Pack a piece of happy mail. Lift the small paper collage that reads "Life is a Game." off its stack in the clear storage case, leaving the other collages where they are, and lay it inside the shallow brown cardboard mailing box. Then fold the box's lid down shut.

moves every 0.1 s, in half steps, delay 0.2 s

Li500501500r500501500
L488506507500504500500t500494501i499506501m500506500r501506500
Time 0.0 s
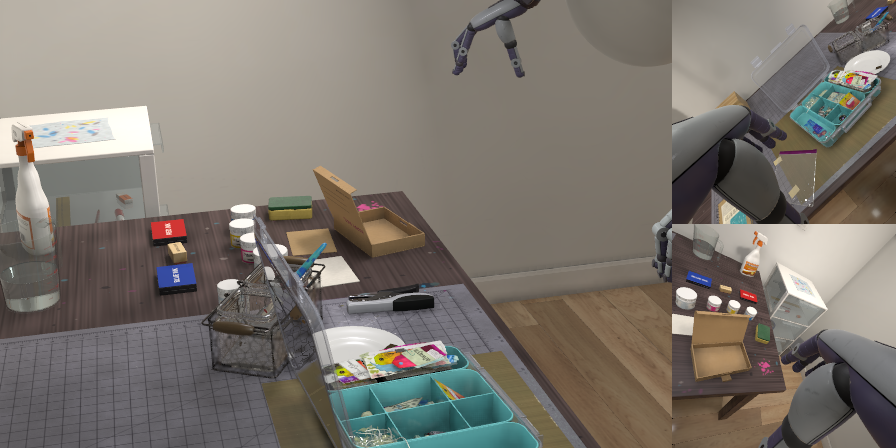C521 R571633800501600500408500539106t516488636i528615637m505616638r482616634 L609633556499600499600501504105t517512636i528385637m505384638r482384634

L469514520498508501500t500489501i499511501m500512500r501512500
L447524534497514503500t500488501i499513500m500512500r501512500
L428532545496520506500t500488500i499511500m500512500r501512500
L418538551493524505500t500489500i499510500m500512500r501512500
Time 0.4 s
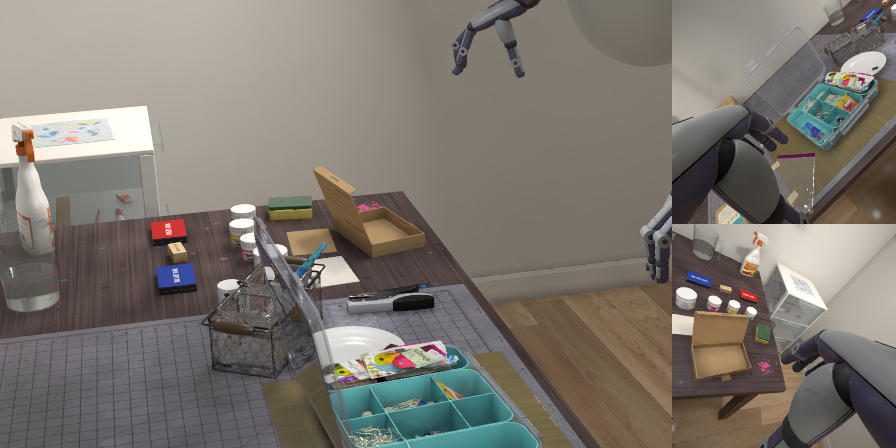C521 R571633800501600500408500539106t516488636i528615637m505616638r482616634 L603636560498600498600502498089t517502637i527397638m505395638r483395634

L417538554493524505500t500489500i499511500m500512500r501512500
L417538554496524506500t500489500i499511500m500511500r501510500
L414538553497526508500t500495500i500501500m500501500r500504500
L416538552494524507500t501483498i499508499m500505499r500503500
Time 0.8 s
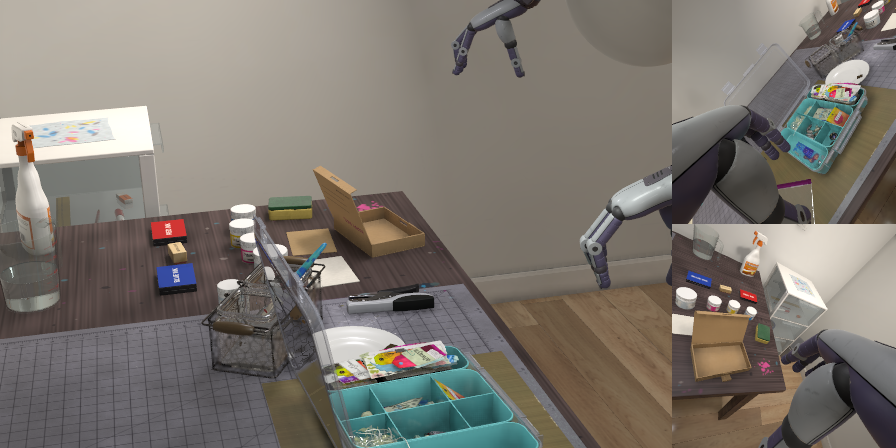C521 R571633800501600501408500539106t516488636i528615637m506616638r482616634 L585644572495600495598504480061t517488637i526411638m505410638r485410634

L416538552494524507500t500499500i500502500m500502500
L416538552496524506500t500493499i499507499m500505499
L416538552496524506500t499506500i500499500m500501500
L415538555494524507500
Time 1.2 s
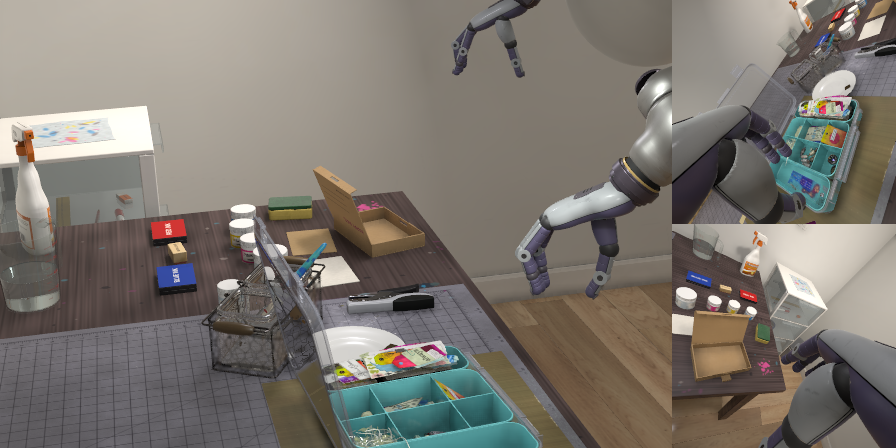C521 R571633800501600501408500539106t516488636i528615637m505616638r482616634 L566653583490599492592507462048t517480637i526415638m506414638r485412634

L416536552495524509500
L416538552497524508500m500499500
L418536551496524506500
L416538552496524506500
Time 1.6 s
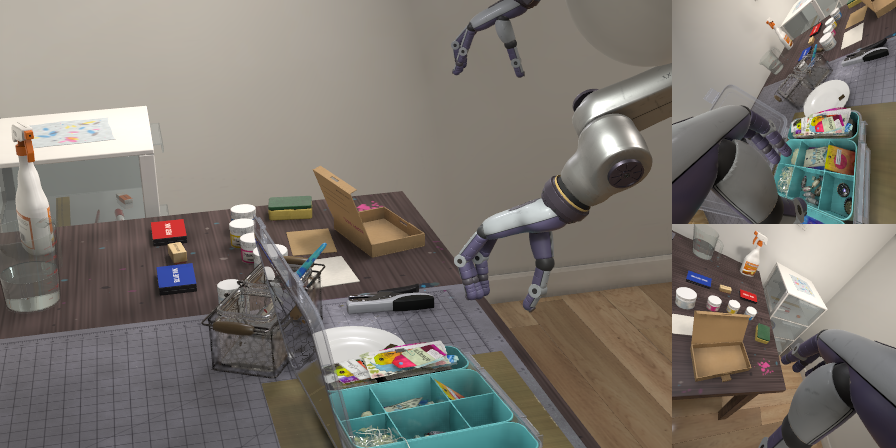C521 R571633800501600501408500539106t516488636i528615637m505616638r482616634 L548661595484598491583509446053t516483636i526414638m506414637r485413634

L416538552494524507500
L418540551494524507500
L416542552496524506500
L418544547496524506500
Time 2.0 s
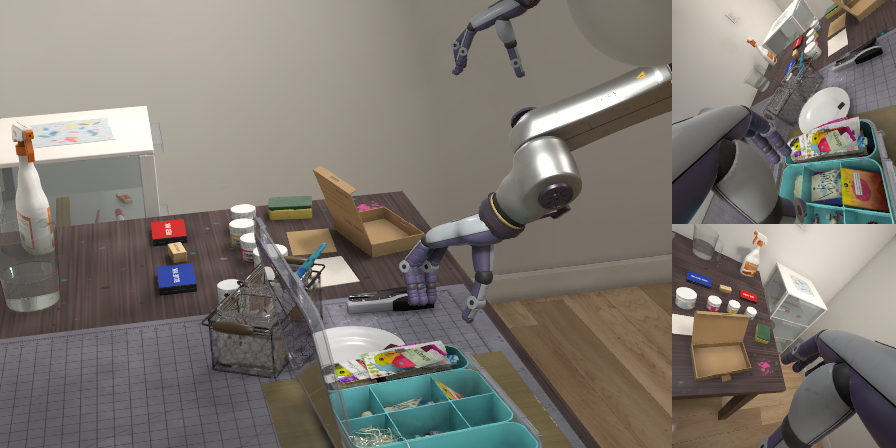C521 R571633800501600501408500539106t516488636i528615637m505616638r482616634 L529669606478597490572509431053t516484636i526414638m506413637r485413634

L419548544496524506500
L425548537496522506500
L436546533496518506500
L451534524496514506500
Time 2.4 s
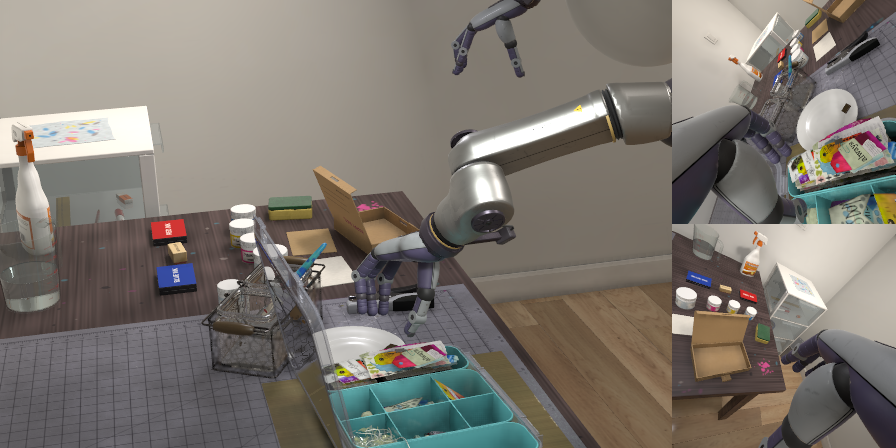C521 R571633800501600501408500539106t516488636i528615637m505616638r482616634 L511680616474596491558508419053t516484636i526414638m506413637r485413634

L462526517497510503500
L476516510499506503500
L491506504
hold
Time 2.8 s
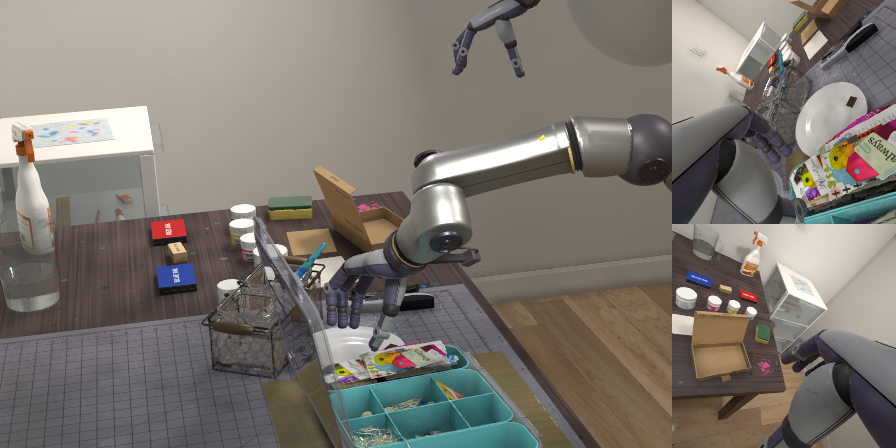C521 R571633800501600501408500539106t516488636i528615637m506616638r482616634 L503686620471595491551508414053t516484636i526414638m506413637r485413634

hold
L500504500
L492516501
L484532503500502500500
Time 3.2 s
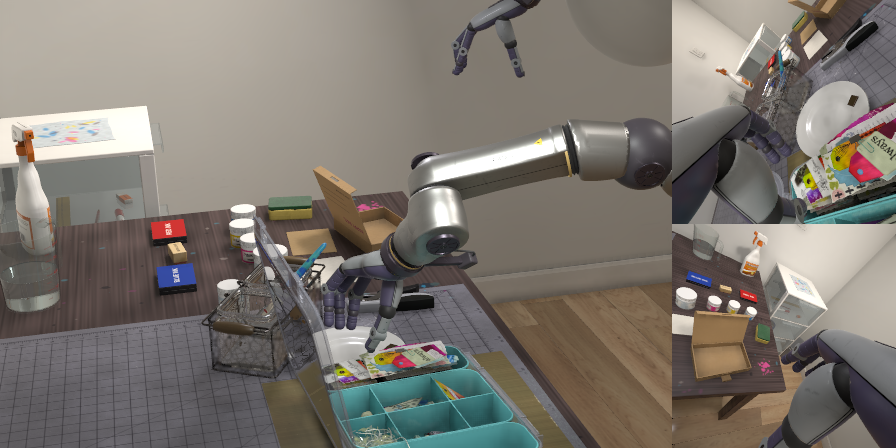C521 R571633800501600500408500539106t516488636i528615637m506616638r482616634 L503686620470595491551508414053t516484636i526414638m506413637r485413634

L480540504
L482542504
L488538503
L494532501
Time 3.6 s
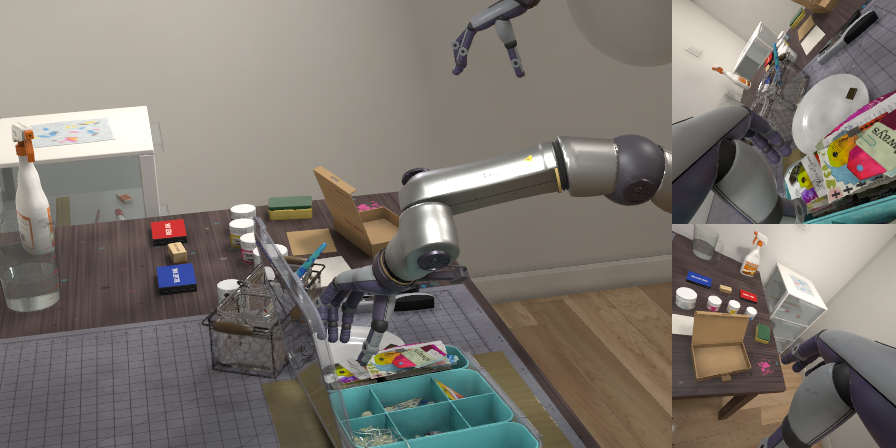C521 R571633800501600500408500539106t516488636i528615637m506616638r482616634 L499694621470595491550508414053t516484636i526414638m505413637r485413634

L497524499
L500520500
hold
hold
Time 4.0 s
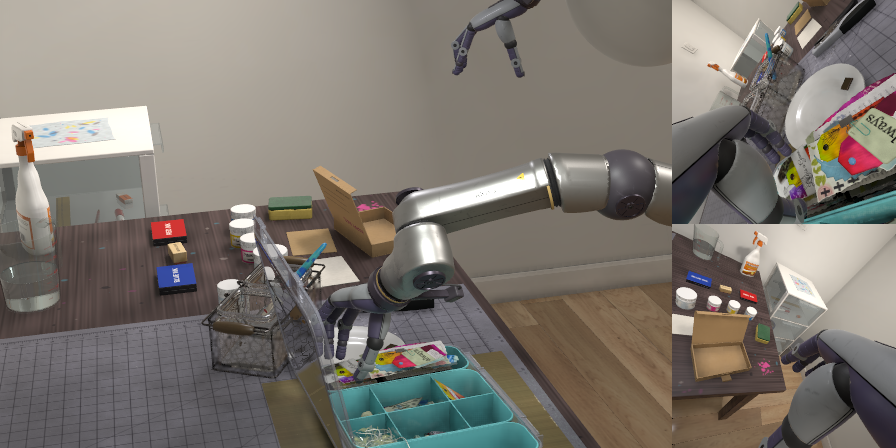C521 R571633800501600500408500539106t516488636i528615637m505616638r482616634 L498699621470595491550508414053t516484636i526414638m505413637r485413634

Li500499500
Lt500497500i500502500m500502500r500503500
Lt500491500i499508500m500508500r501509500
Lt500488500i499512500m500511500r501512500
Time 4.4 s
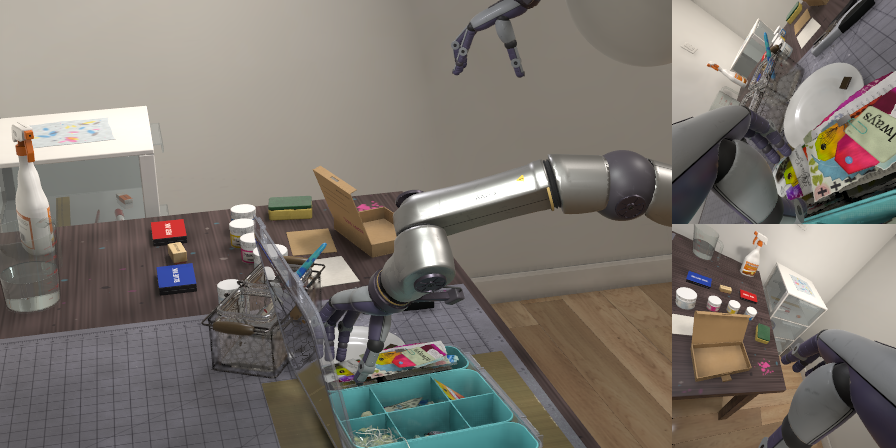C521 R571633800501600500408500539106t516488636i528615637m506616638r482616634 L498700621470595491550508414052t516483636i526414638m505414637r485413634

Lt501500500i500501500m500500501r500505500
Lt501498500i500501500m500499500r500502500
Lt501492499i500505499m500501499r500501500
Lt501489499i499507499m500505499r500503500
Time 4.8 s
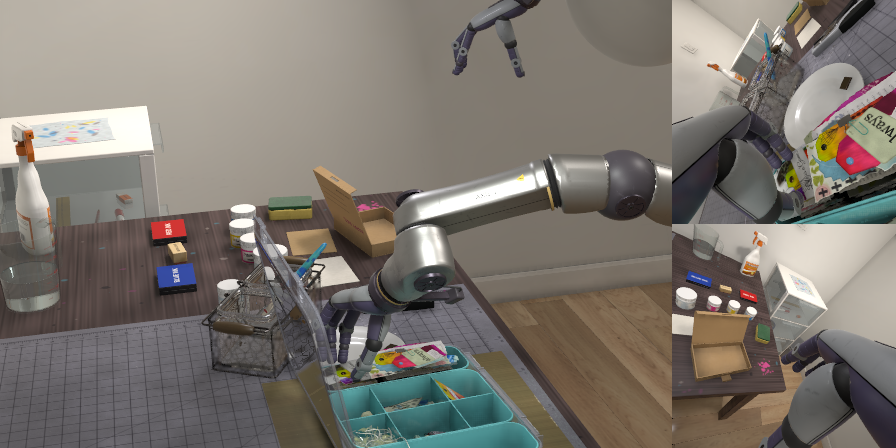C521 R571633800501600500408500539106t516488636i528615637m505616638r482616634 L498699621470595491550508414040t516476636i525420638m506419638r486422634

hold
hold
hold
hold
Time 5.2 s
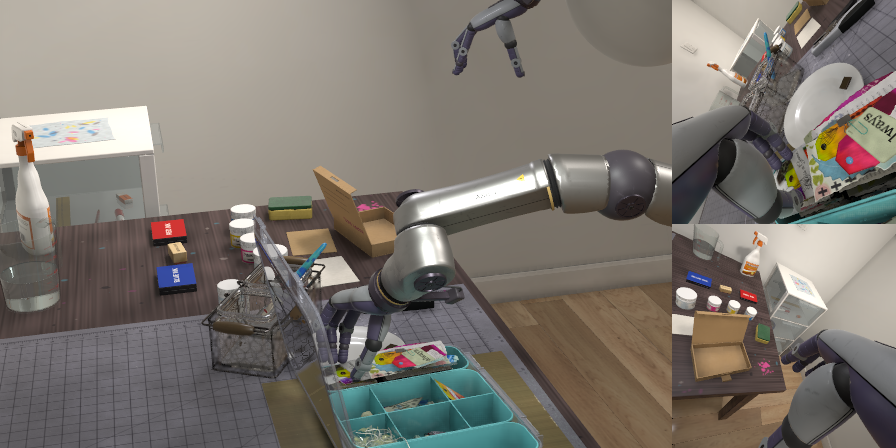C521 R571633800501600500408500539106t516488636i528615637m506616638r482616634 L498699621470595491550508414035t516474637i525420638m505424637r486425634

hold
L500500500
L500498500
L497496499t501493498i500506499m500499500
L495496498t501497499i500504499m500498500
L492496497t501498499
L490494498
L493488499
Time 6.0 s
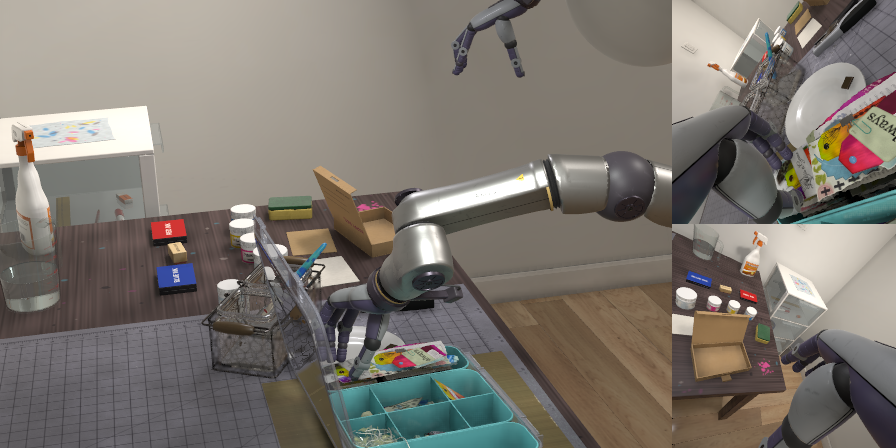C521 R571633800501600500408500539106t516488636i528615637m506616638r482616634 L497699621470595491550508414037t516475637i525420638m506422637r486425634

L497480499
L500468500
L503464501
L503476501
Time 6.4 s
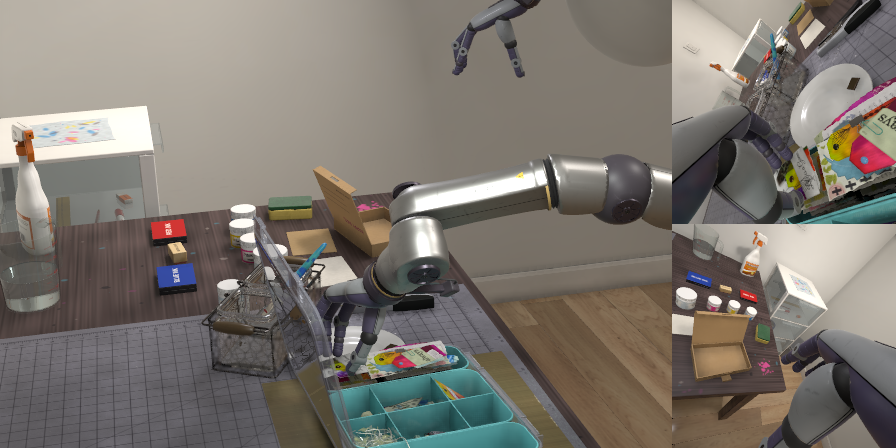C521 R571633800501600500408500539106t516488636i528615637m506616638r482616634 L497694620470595491550508414037t516475636i525421638m505422637r486425634

hold
hold
hold
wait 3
L507496512499496494500
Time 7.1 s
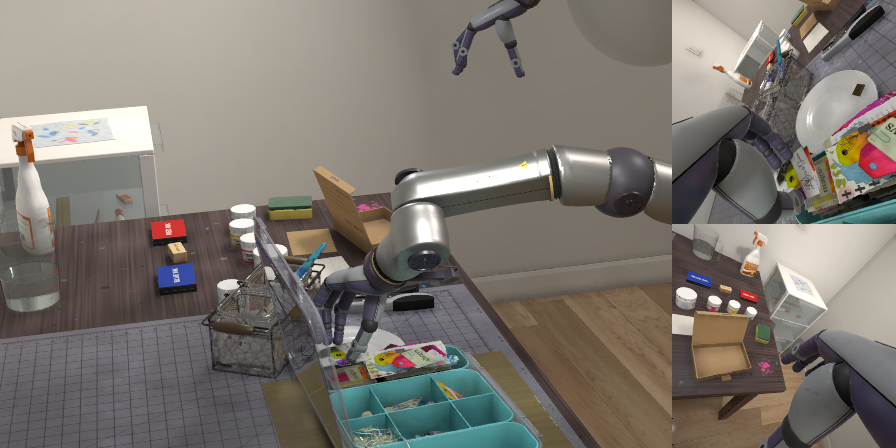C521 R571633800501600500408500539106t516488636i528615637m506616638r482616634 L497691620470595491550508414037t516475636i525421638m505422637r486425634

L516492526499490487500
L523488542498484481500t501496500
L528490549496478476500
L531488556493476475500
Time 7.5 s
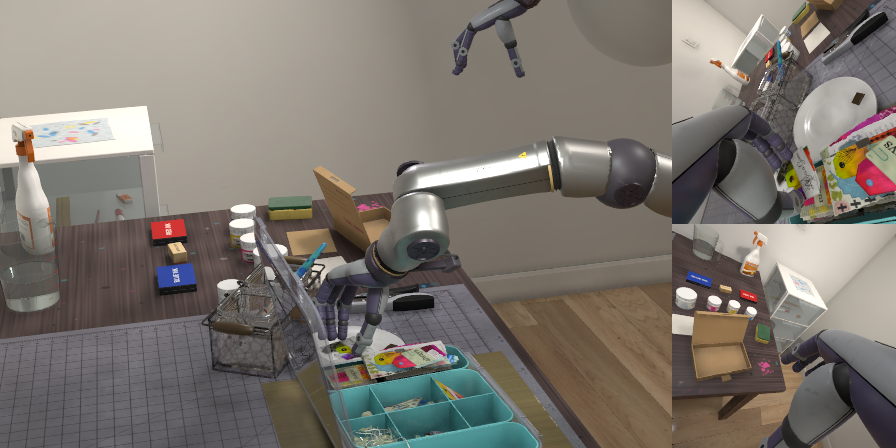C521 R571633800501600500408500539106t516488636i528615637m505616638r482616634 L500690625479597489556503417037t516475636i525421638m505422637r486425634

L534492557493476475500t501495499i500504499
L536494561492476477500t501496499
L538498566490474478500t500497499
L543502573488472483500t501496499i500504500
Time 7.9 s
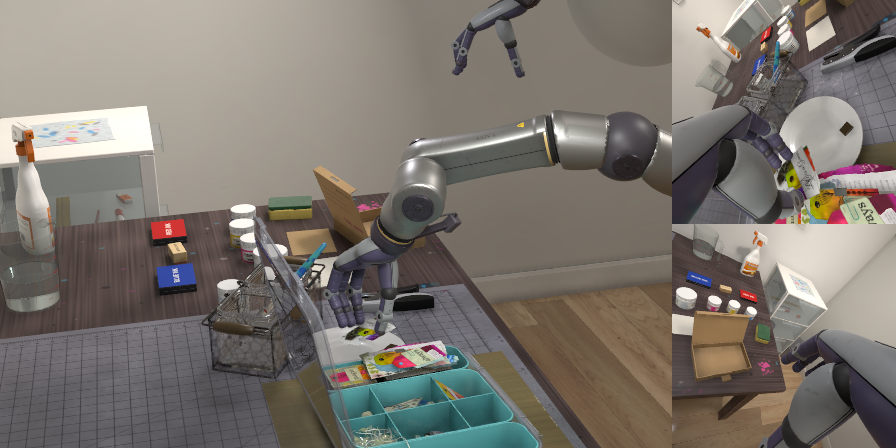C521 R571633800501600500408500539106t516488636i528615637m505616638r482616634 L508688638499599483569488429037t516475637i525420638m505422637r486425634

L546506574488470488500t501494499i500504500
L549506577489468494500t501493499i500505499m500501500
L552510580487468501500t501492499i500506499
L552510578488468507500
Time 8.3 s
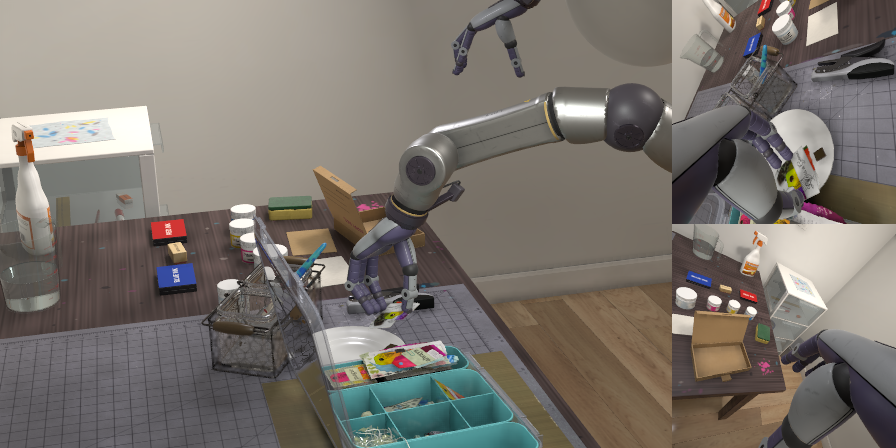C521 R571633800501600500408501539106t516488636i528615637m505616638r482616634 L519689654513596476581476447037t516475636i525420638m506422637r486425634

L547514573489470514500t501491498i499507499m500501500
L544516566492472521500
L543520562495474524500
L538528556498474525500
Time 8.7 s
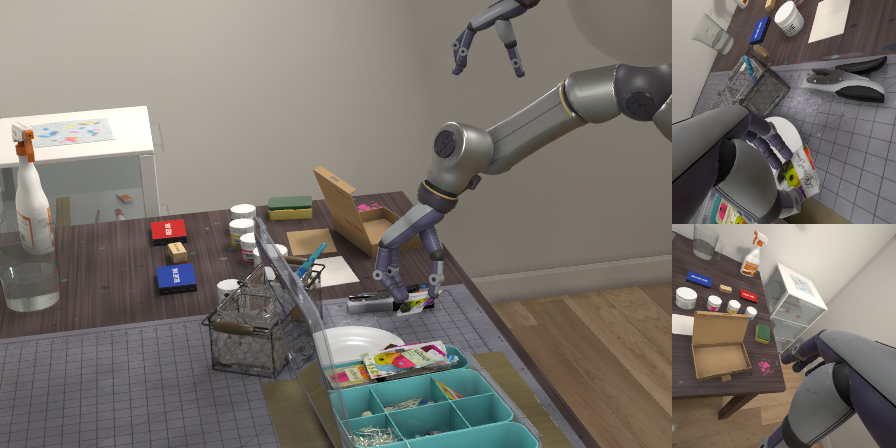C521 R571633800501600500408501539106t516488636i528615637m506616638r482616634 L530692670510595471593480468035t516473636i525419638m505423637r486425634

L533534551498476525500
L527536541500480524500
L517532530503484521500
L513528520502486514500
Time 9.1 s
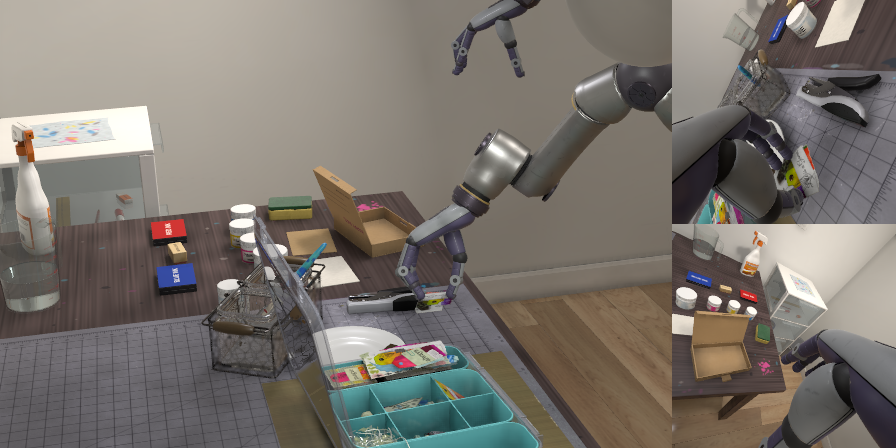C521 R571633800501600500408501539106t516488636i528615637m506616638r482616634 L537699681499595470599497485035t516473636i525419638m505424637r486425634

L509520516500490511500
L503510507
L501504502t501496499i499506499m500499500
Lt501498500i500505499m500498500
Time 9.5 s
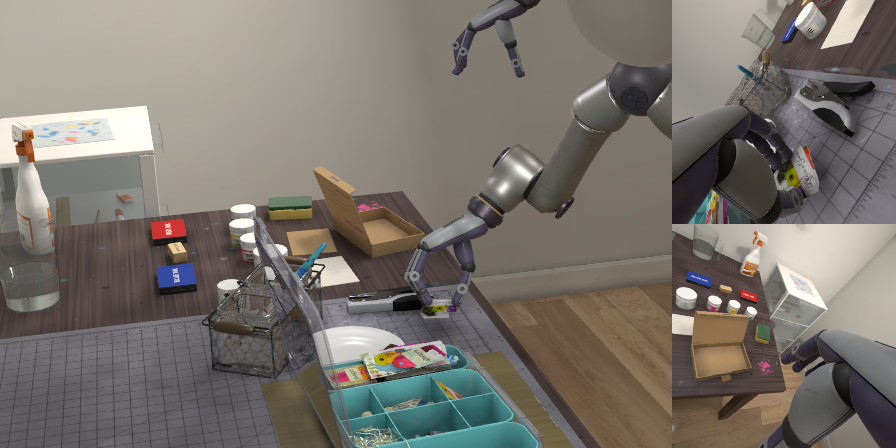C521 R571633800501600500408500539106t516488636i528615637m505616638r482616634 L539703684493595470600505492035t516473636i525419638m505424637r486425634

hold
L500502500t501496499i500505499
L499516498t501490498i499508499m500502500
L499530498t501484496i499511498m500504499
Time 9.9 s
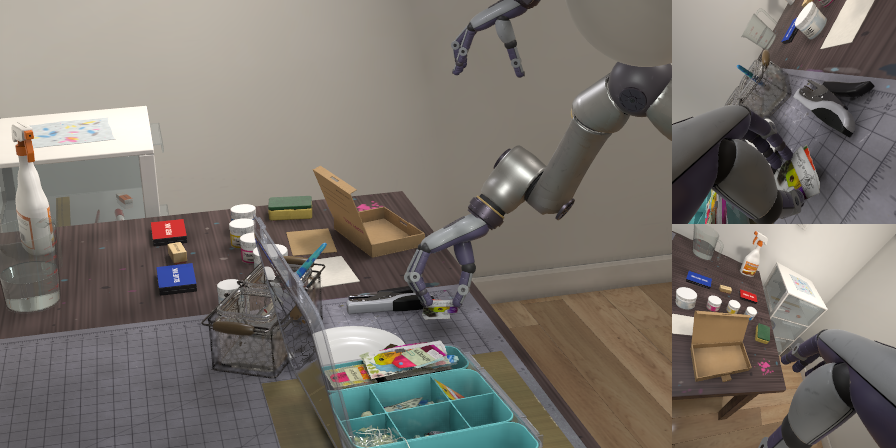C521 R571633800501600500408500539106t516488636i528615637m506616638r482616634 L539704684493595470600505492037t516475637i525420638m505422637r486425634

L499538498500498500500
L499536498
L499526498t502486497
L500518500
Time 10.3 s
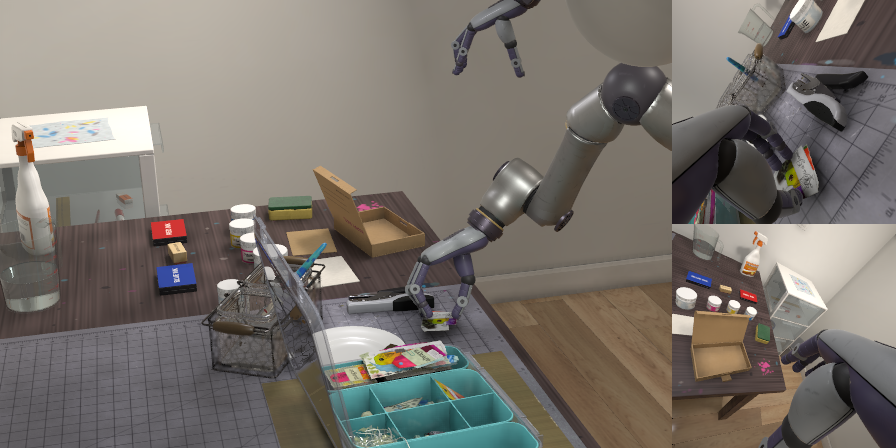C521 R571633800501600500408500539106t516488636i528615637m506616638r482616634 L539711683494595470600505493034t515473636i525419638m505425636r486425634

L500508500t502492498i499508498m500497500r500498500
Lt501502500i500501499m500493501r499493500
Lt501508501i500497500m500490502r499490500
Lt501509501i500496500r499492500
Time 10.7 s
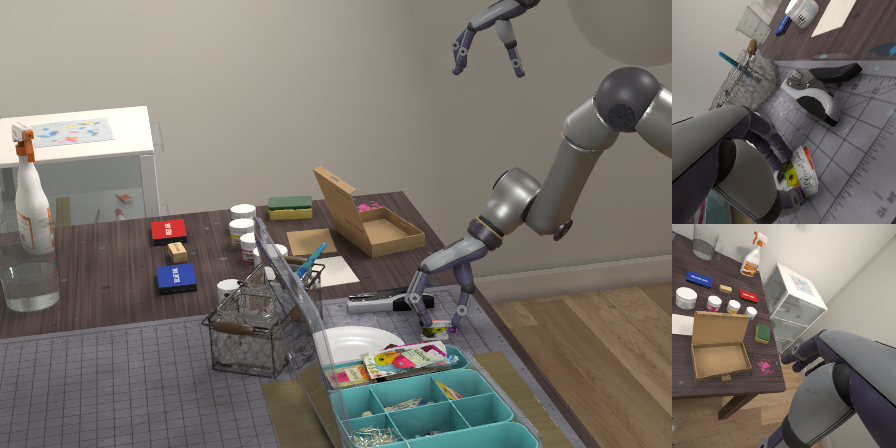C521 R571633800501600500408500539106t516488636i528615637m505616638r482616634 L539713683493595470600505493036t516474636i525419638m506422636r486423634

hold
Lt500503500
hold
hold
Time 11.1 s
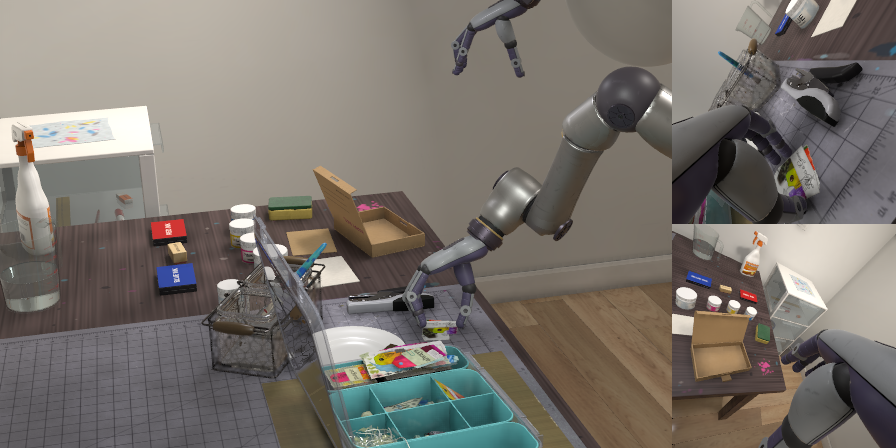C521 R571633800501600500408500539106t516488636i528615637m506616638r482616634 L539713683493595470600505493050t516482637i526415638m506415638r485415634

hold
R495512478t500502501i500497501m500497500r500497500 L500482500502500499500
R488524453500498500500t500508501i499492501m500492500r501492500 L501458497504500498500t500502500i500498500m500498500r500498500
R481536427500496500500t500511501i499489501m500488500r501488500 L503432488508498499500t500508500i501492500m500492500r499492500
R478546411500494500500t500513500i499490500m500488500r501488500 L506420473510498498500t500513500i501487500m500487500r499487500
R475550404498494501500t500511500i499491499m500488500r501489500 L512430447510498498500t500511500m500489500r499489500
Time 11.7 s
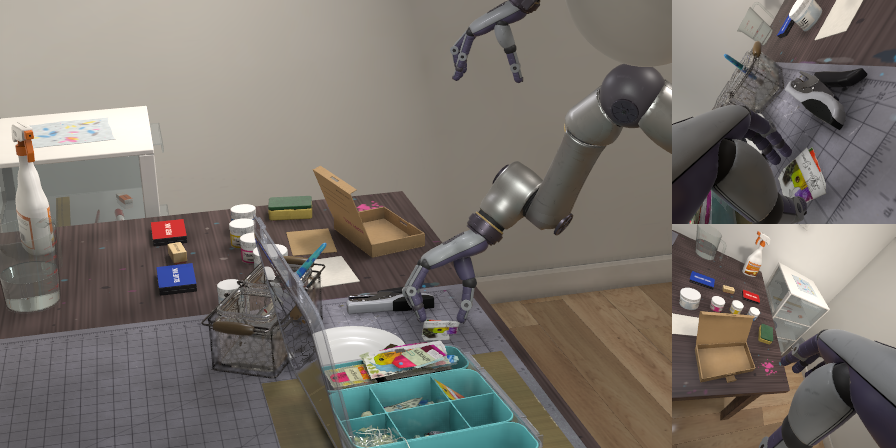C521 R569636793501600501408500538099t517494637i528609639m506610638r483610634 L539707683494596472600504493053t516483637i526414638m506414638r485413634

R475550404498494501500t500511500i499491499m500488500r501488500 L520452421508498499500
R475550404t500513500i499490500m500488500r501489500 L524470404508496499500
R476550406499496503500t500501500i500499500m500499500r500495500 L525480402510496498500
R475552404498494501500t500509499i500495500m500498499r500496500 L522486401509498496500
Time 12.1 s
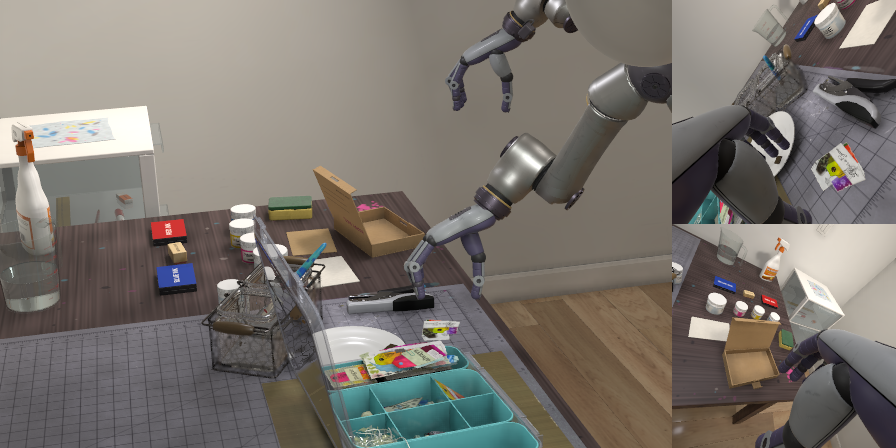C521 R564647773501600501406500534070t517509637i527596638m506594638r484594634 L542694670495598479600504495077t516495637i527402638m505401638r484401634

R478550405498494501500t500501500i500498500m500497500 L523486403509498496500
R475550404498494501500t500504500i500495500m500495500r500497500 L524484400510498498500
R476548406498496501500t500500501i500499500m500500501r500498500 L526484401510498498500
R475550404500496500500t501515498i499492499m500497499 L525486402509498496500
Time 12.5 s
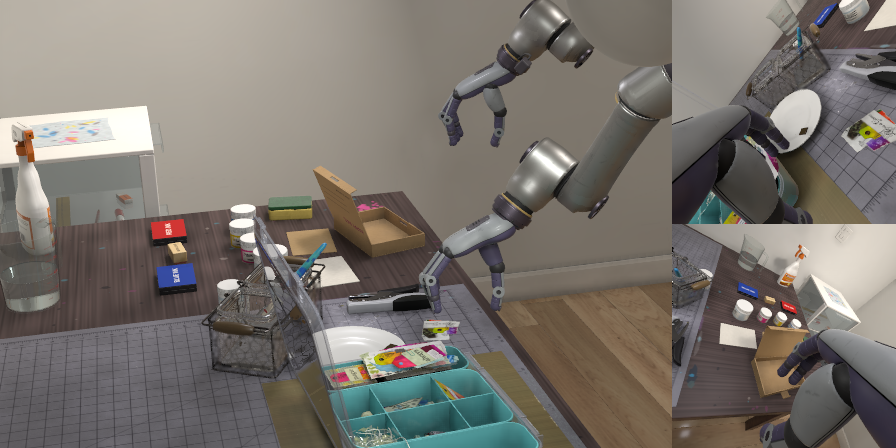C521 R559658752500600501405500531059t517515637i526591638m505589638r485589634 L547690649497599486600502498077t516496637i527402638m506401638r484401634

R474550402500494500500t500501500i500498500m500498500 L525486402509496496500
R476550406498494501500t500505499i500496500m500496499 L521488414508496499500
R476550406498494501500t499493500i500501500m500500501 L518488427506498499500
R476548406498496501500t500495500m500501500 L513492444505500498500
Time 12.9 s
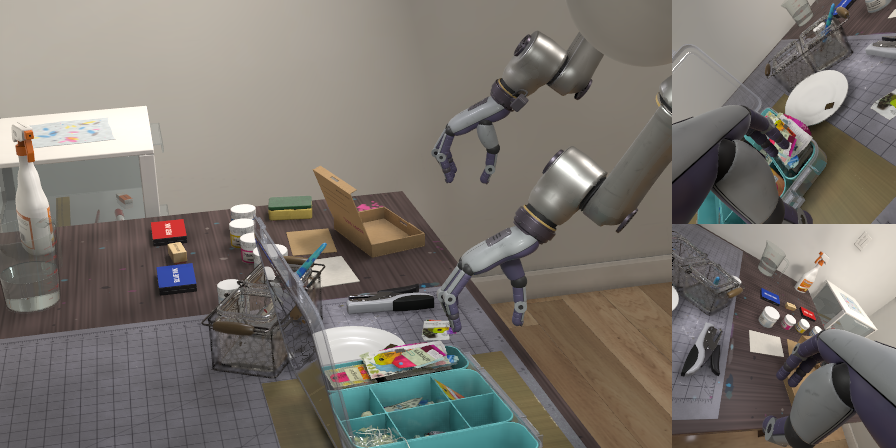C521 R554669731500600501404500527048t517521637i526586638m505587638r485588634 L553687628499600493600501500077t516496637i527402638m505401638r484401634

R475548404499496503500i500501500 L509494457
R475552404499494503500 L505496476502498499500
R475554404498494501500
R478556409498494501500 L500500500
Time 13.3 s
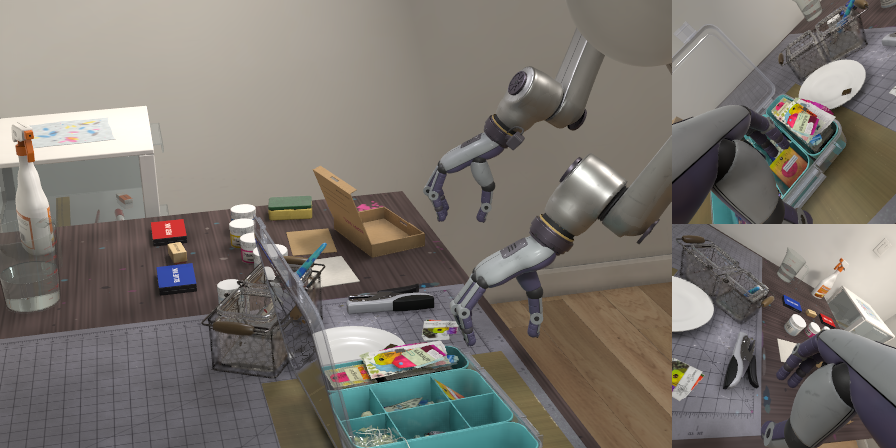C521 R549680710499600501403499524054t517517636i526586638m505587638r485587634 L556685617500600497600500500077t516496637i527402638m506401638r484401634

R478558411
R480554424500496500500
R483548437500496500500
R489538455498496501500
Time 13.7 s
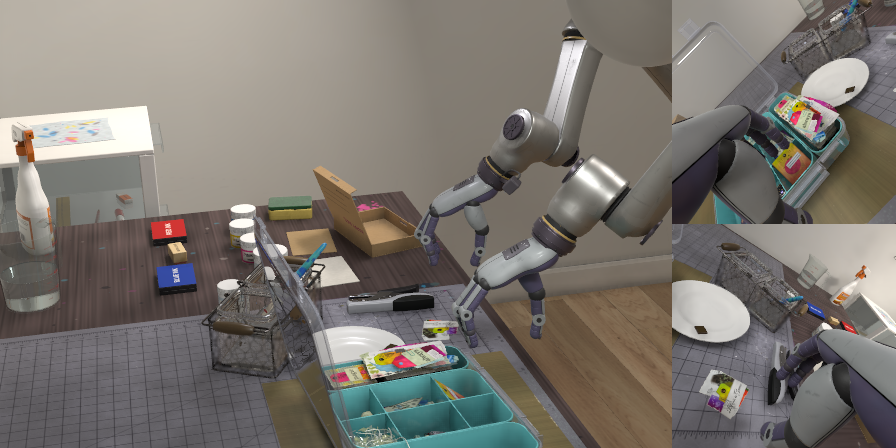C521 R544692690499600500402499520054t517516637i526586638m506587638r485587634 L556685617500600497600500501077t516496637i527402638m506401638r484401634

R492526466
R495514483
hold
hold
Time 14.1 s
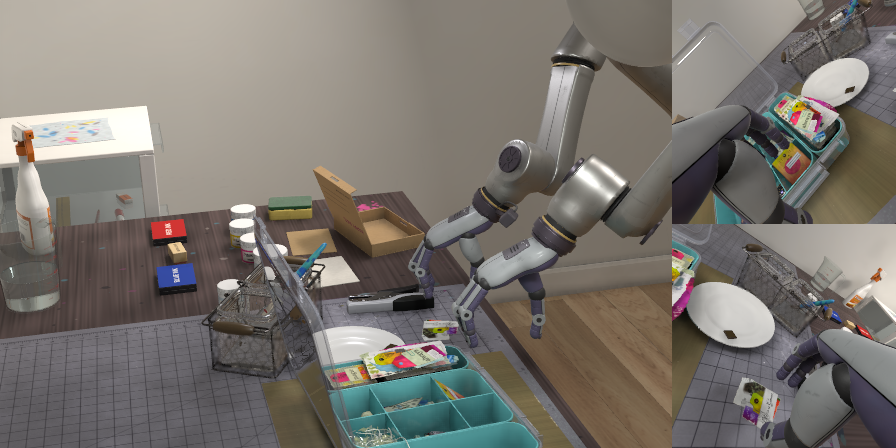C521 R541700681499600500402499518054t517516637i526586638m506587638r485587634 L556685617500600497600500501077t516496637i527402638m506401638r484401634

hold
R495516502501498502500
R487532506501496502500
R484542507500496500500
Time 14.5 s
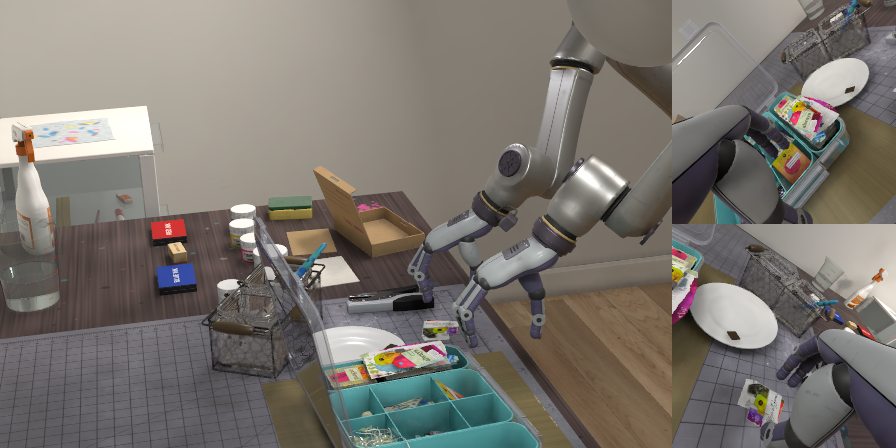C521 R541700681499600500402499517054t517516637i526586638m506587638r485587634 L556685617500600497600500501077t516496637i527402638m506401638r484401634

R484542507500496500500
R489538505
R496532502
R500524500
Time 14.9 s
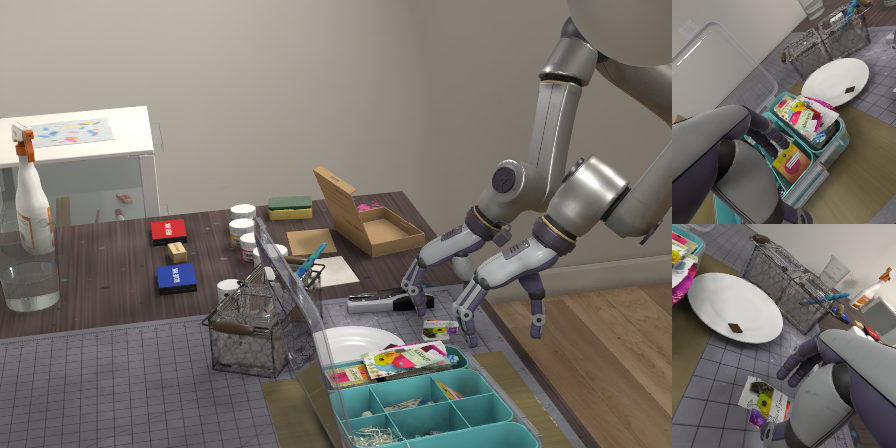C521 R538709682499600500401499515054t517516637i526586638m506587638r485587634 L556685617500600497600500501077t516496637i527402638m506401638r484401634

R500518500
hold
R500504500
hold
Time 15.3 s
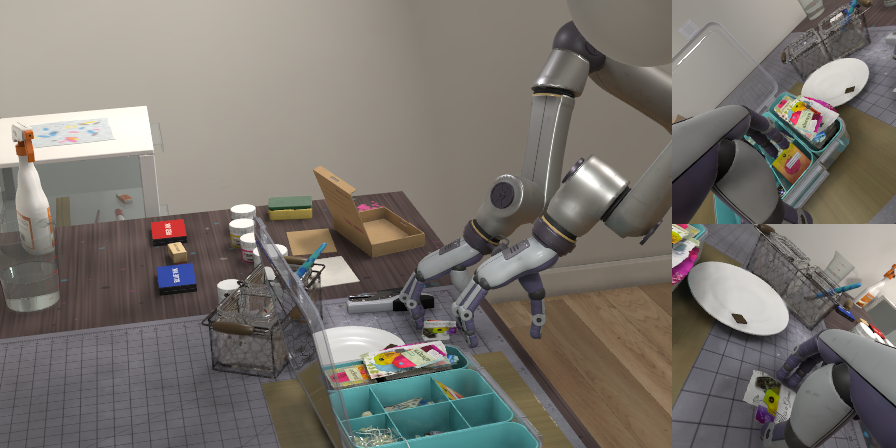C521 R538713682499600500401499515055t517516636i526586638m506587638r485587634 L556685617500600497600500501077t516496637i527402638m506401638r484401634

Rt500506500i499495500m500495500r501494500
Rt500512500i499489500m500489500r501489500
Ri499488500m500488500r501488500
Rt500503500i500499500m500501500r500496500
Rt501505499i500499499m500500499r500498500
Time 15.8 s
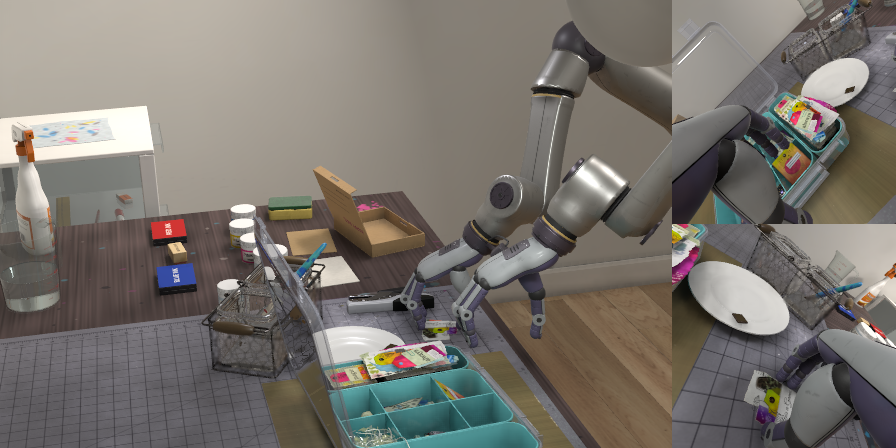C521 R538713682499600500401499515042t516521637i525579638m505580638r486579634 L556685617500600497600500501077t516496637i527402638m505401638r484401634

Rt501509499i500497499m500499499
Rt501509498
hold
Rm500497499
Rt501509499
hold
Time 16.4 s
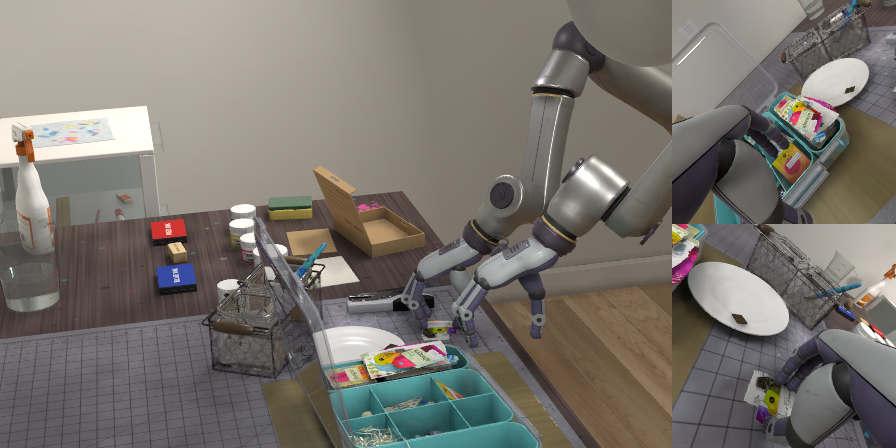C521 R538713682499600500401498515041t516522636i525579638m506581637r486575634 L556685617500600497600500501077t516496637i527402638m506401638r484401634

R500502500
R500498500
R500496500
R500494500
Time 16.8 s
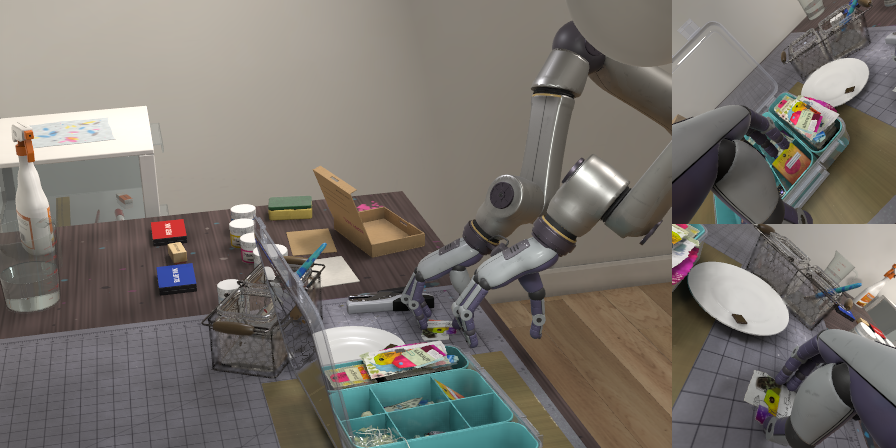C521 R538713682499600500401499515041t517523637i525579638m505581637r486575634 L556685617500600497600500501077t516496637i527402638m505401638r484401634

hold
R500496500
R502492499
R502482499
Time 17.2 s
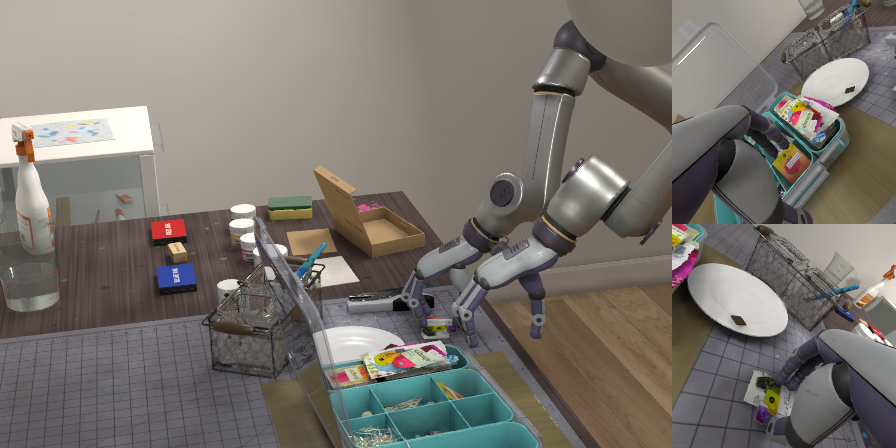C521 R538712682499600500401499515041t517523637i525579638m506581637r486575634 L556685617500600497600500501077t516496637i527402638m506401638r484401634

R500474500
R500464500
R500468500
hold
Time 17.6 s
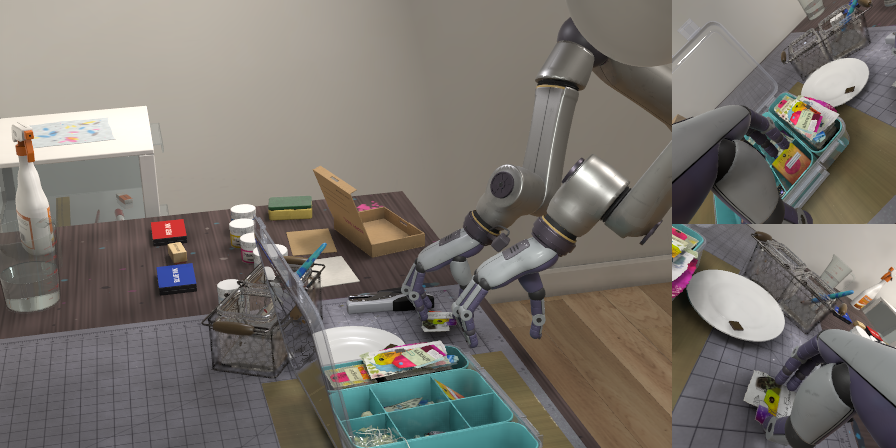C521 R538707682498600500401498515041t517523637i525579638m505581637r486575634 L556685617500600497600500501077t516496637i527402638m505401638r484401634

R500498500
hold
hold
R496480517500496496500
R490460537499492492500
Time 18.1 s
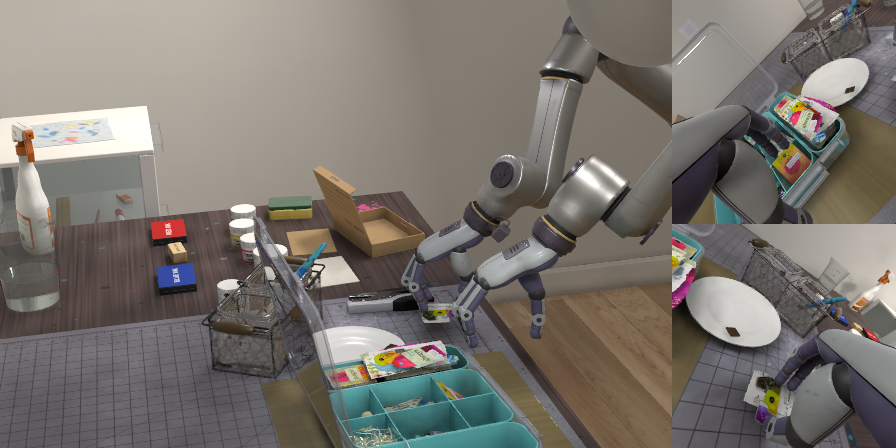C521 R538705682499600500401499515041t517523637i525579638m506581637r486575634 L556685617500600497600500501077t516496637i527402638m505401638r484401634

R485446561497490488500
R485444581497488484500
R485452596497486484500
R485472600498484486500
